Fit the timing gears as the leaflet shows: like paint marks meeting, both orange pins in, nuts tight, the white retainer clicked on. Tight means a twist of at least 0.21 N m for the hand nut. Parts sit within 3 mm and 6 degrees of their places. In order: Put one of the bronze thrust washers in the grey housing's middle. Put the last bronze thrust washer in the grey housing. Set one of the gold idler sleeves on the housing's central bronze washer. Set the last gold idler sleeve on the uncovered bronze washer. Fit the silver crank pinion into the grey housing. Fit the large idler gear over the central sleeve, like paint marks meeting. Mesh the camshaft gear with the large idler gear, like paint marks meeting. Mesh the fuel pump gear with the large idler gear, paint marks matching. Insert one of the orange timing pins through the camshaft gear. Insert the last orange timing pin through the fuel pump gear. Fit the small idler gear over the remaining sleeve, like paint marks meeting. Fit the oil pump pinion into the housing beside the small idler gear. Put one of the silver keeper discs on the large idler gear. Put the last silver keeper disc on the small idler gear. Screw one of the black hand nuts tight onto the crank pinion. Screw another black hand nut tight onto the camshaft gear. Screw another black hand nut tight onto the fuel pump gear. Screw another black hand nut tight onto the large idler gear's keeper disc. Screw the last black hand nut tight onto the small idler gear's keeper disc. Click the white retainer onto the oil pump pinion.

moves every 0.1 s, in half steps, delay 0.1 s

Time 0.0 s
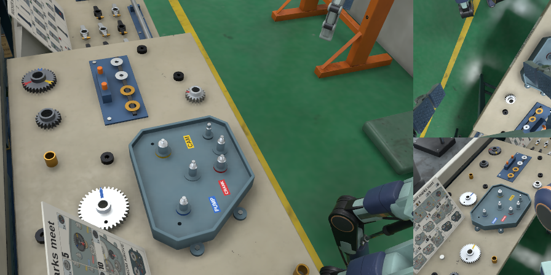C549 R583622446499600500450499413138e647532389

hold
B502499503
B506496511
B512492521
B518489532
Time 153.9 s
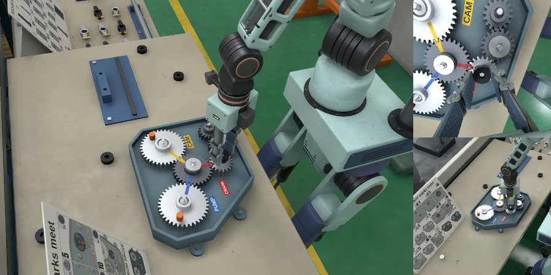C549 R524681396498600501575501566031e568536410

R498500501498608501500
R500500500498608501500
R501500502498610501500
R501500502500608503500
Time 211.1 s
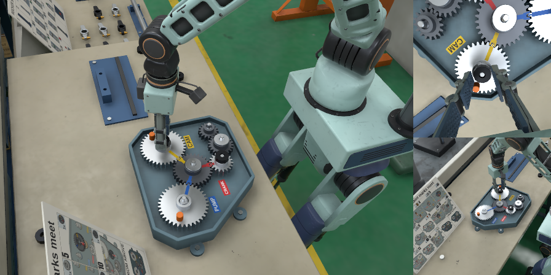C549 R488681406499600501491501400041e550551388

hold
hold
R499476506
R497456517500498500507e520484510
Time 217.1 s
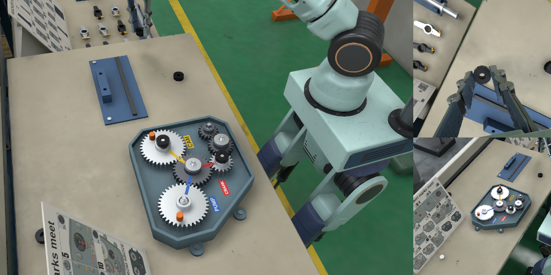C549 R463680517500600500589500455031e517578457

hold
R502478496500498500500
R505458484500494500500
R513456451501488502500
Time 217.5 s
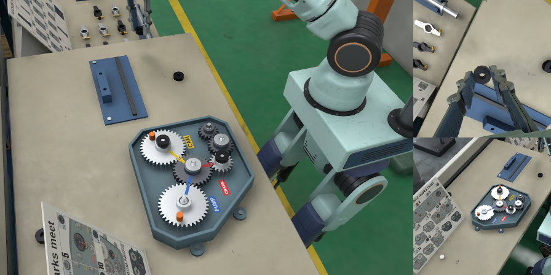C549 R463678516500600500590500456031e518577456

R522470419500484500500e521440437
R525484402500482497500e523442431
R527494398500482497500e529448439
R529500397499480498500e533452444
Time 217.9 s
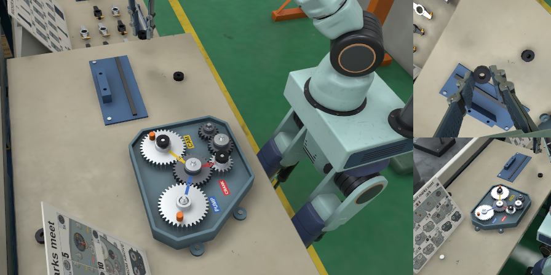C549 R467672498500600501595501468031e523564445

R529500397499480498500e534458448
R528498400499480498500e533462451
R527498398499482498500
R527498398499482498500
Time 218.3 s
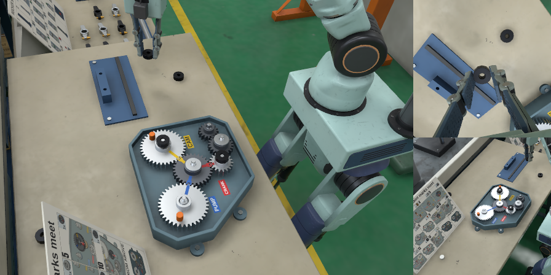C549 R473672476500600501598501482031e530554433

R527500398499480498500
R527500398499480498500
R529500397500480500500
R529498397500480500500
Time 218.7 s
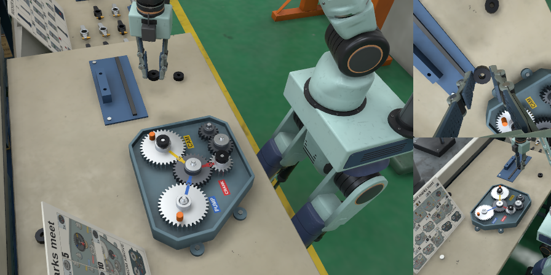C549 R479672453500600501600500497031e539548424

R527498398499482498500
R527500398499482498500
R527500398497480500500e531488468
R527498398498480501500
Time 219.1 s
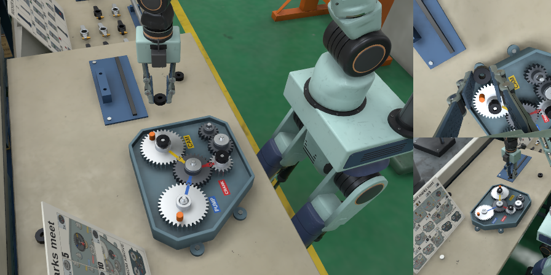C549 R485672430500600501599500512031e547543417

R529498397500482500500
R528500400499482498500
R525500399499480498500
R527500398499480498500
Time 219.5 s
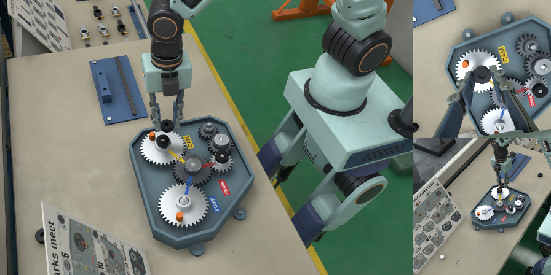C549 R491672408499600501597500526031e553541410

R529500397498480501500
R529500397498482501500
R529500397499482498500
R527500398499480498500e510508463
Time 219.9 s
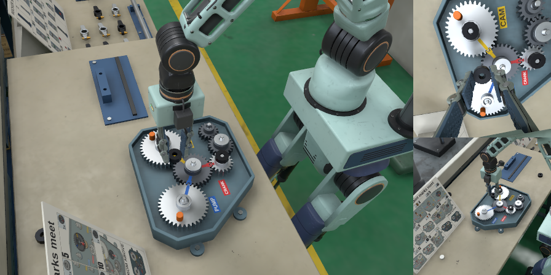C549 R497672385499600500592501540031e557541404

R525502405498482501500
R520510429498486501500
R511518457500492500500
R504514482
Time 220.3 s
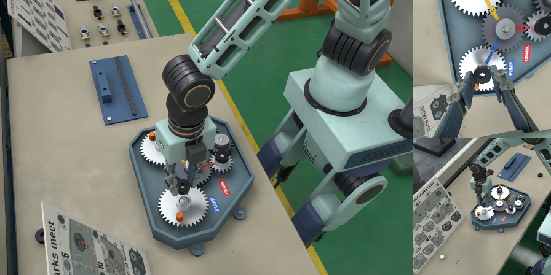C549 R501674367499600501586500550031e558543396

hold
hold
hold
R500510500
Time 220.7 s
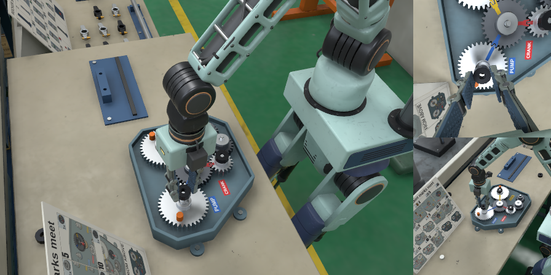C549 R501675366499600500586500551031e557544395

R503518500
R503518500
R501514502
R501514502
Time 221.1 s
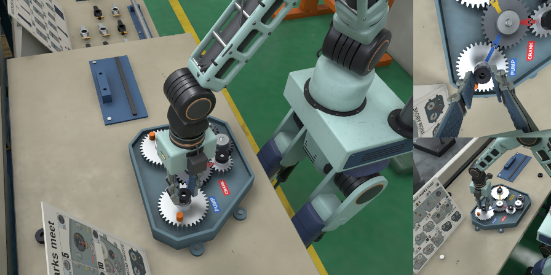C549 R502678366499600500586500551031e556545393

R500514500
hold
hold
R498500501500516500500
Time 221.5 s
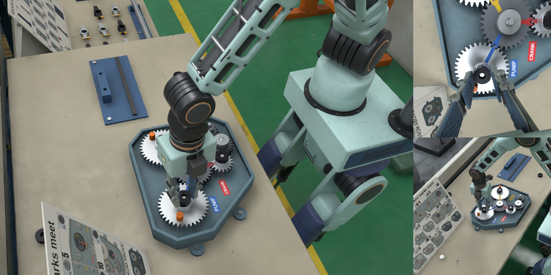C549 R502680366499600500586500551031e555546393

R498500501500538500500
R498498501501568502500
R498498501501592502500
R498498501500602503500e520504470
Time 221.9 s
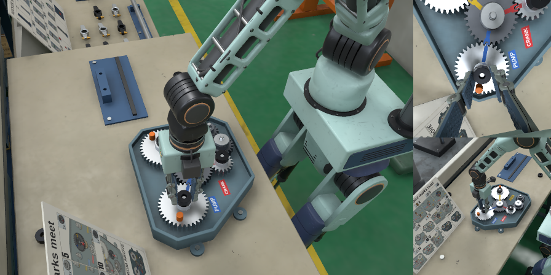C549 R502680366500600501599500515031e556546391

R498498501500606503500
R498498501500606503500
R498498501501608504500
R498498501502608503500
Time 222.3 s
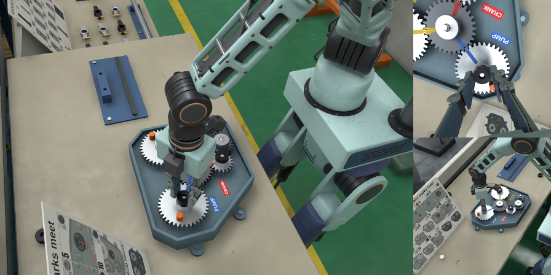C549 R502680366500600500579500439031e560547385

R498498501502606503500
R498498501502606503500e527514465
R498498501502606503500
R498498501502606503500
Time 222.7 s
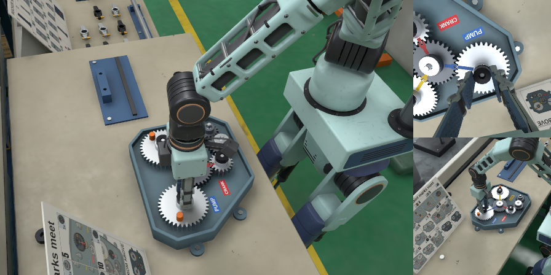C549 R502680366500600500511500401031e564549379

R498498501502606503500e528518460
R498498501502606503500
R498498501502608503500
R498498501501608502500e526526461
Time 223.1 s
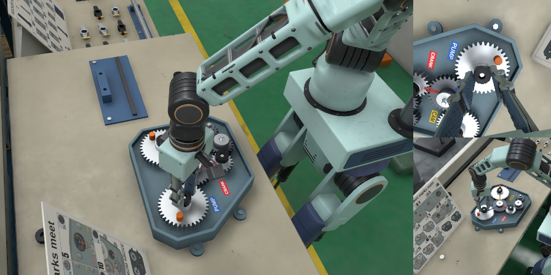C549 R502680366500600500435500424031e568553371

R498498501500604503500
R498498501501604504500
R498498501501606502500e526532461
R498498501500608503500
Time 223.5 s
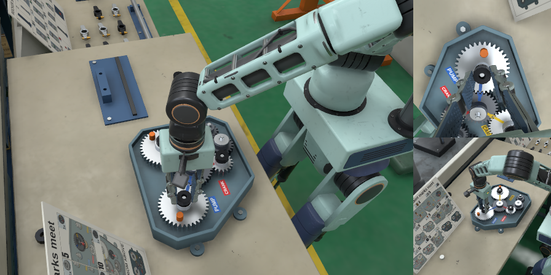C549 R502681366500600500400500494031e573559364

R498498501501606504500
R498498501502606503500
R498498501502600503500e522538466
R498498501502560503500
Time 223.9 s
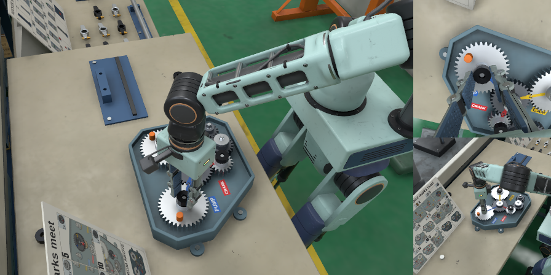C549 R502681366500600500426500568031e577566356

R498498501502522503514
R498498501501504502509
hold
R501502502
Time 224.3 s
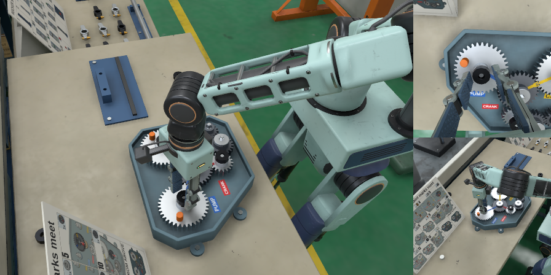C549 R502680366500600500440500580040e579569354

R501500502501496502500
R500496500500482500500
R502494499500464500500
R501496502502434499500
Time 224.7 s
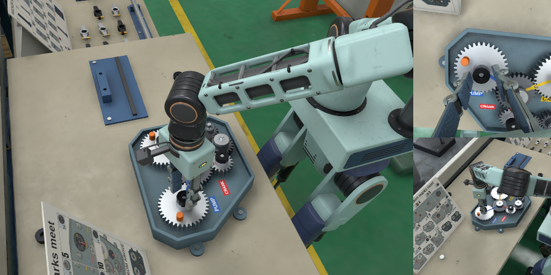C549 R502680366499600500433499574040e579568354

R501498502502408499500e486472525
R498498501500398497500
R500500500500396497500
R500500500500394500500
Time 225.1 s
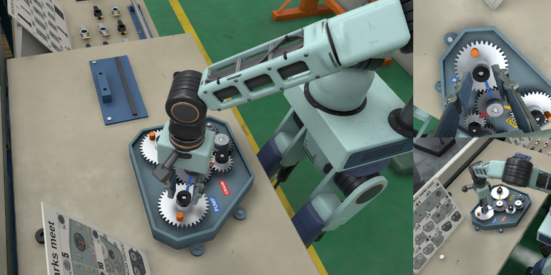C549 R502679366500600501401500514040e576562360

R502500499500396500500e484474532
R502500499500396497500
R499500498500396497500
R498498501499396498500
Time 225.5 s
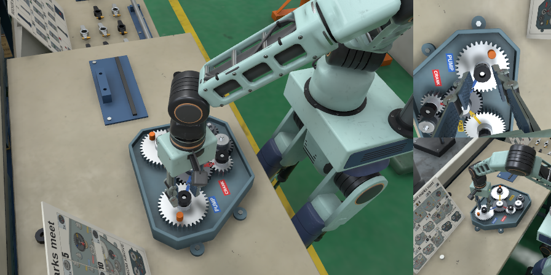C549 R502680366499600501421500439040e572556367

R501498502502396499500
R502500499502394499500e483484527
R499500498500394497500
R500500500500396497500
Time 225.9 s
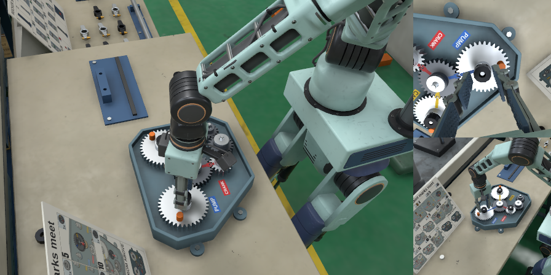C549 R502679366499600501489501401040e567551375

R500500500499396498500
R502500499499396498500e484490529
R500500500502396499500
R500500500502394499500
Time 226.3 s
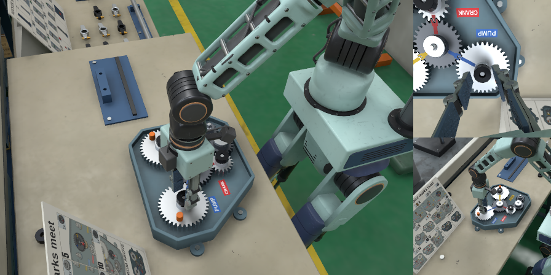C549 R502679366500600501563501423040e563548382

R500500500499394498500
R500500500499396498500
R500500500502396499500e485494521
R500500500502396499500
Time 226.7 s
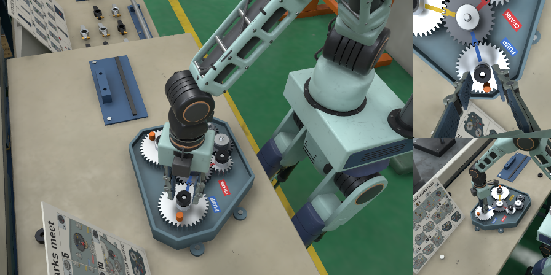C549 R502679366499600501600501492040e559546388

R500500500499396498500
R500500500499394498500
R500500500502394499500e487498519
R500500500502394499500
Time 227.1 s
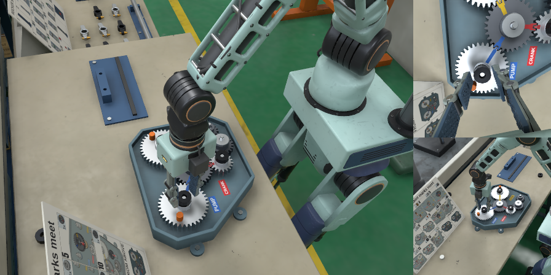C549 R502679366499600501575500566040e555545394

R502500499499396498500
R500500500499396498500
R500500500500402500500e487500517
R500502500500440500500
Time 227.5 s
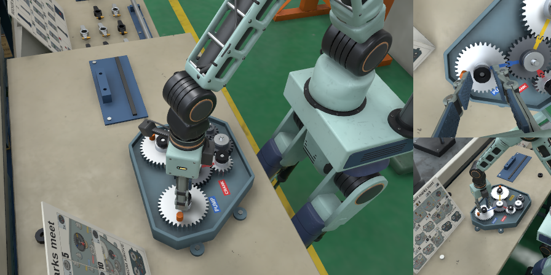C549 R502679366499600501505499600040e551545399

R502504499500480500500
hold
hold
R500500500500500500478
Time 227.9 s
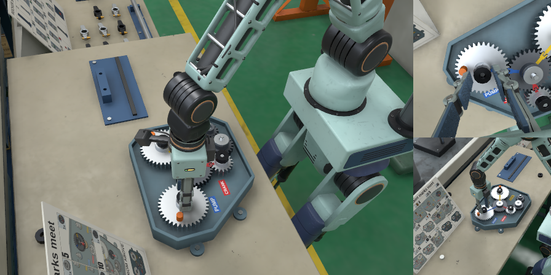C549 R502680366499600501487499599040e550545399

hold
hold
hold
hold
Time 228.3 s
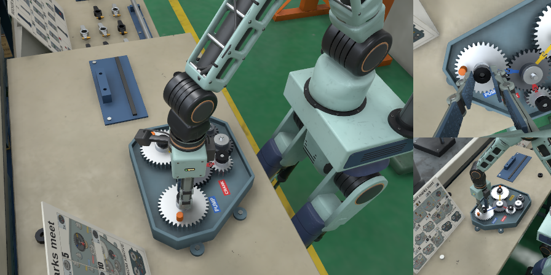C549 R502680366499600501487499599032e550545400

hold
hold
hold
R500500500500546500500
R500500500500594500500
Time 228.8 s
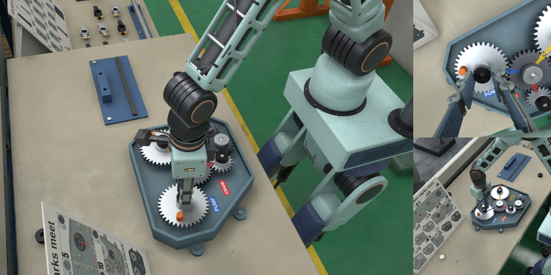C549 R502680366499600501487499599031e550545399

R500500500500610500500
R500500500498608501500
R500500500500608503500e521502472
R500500500500608503500
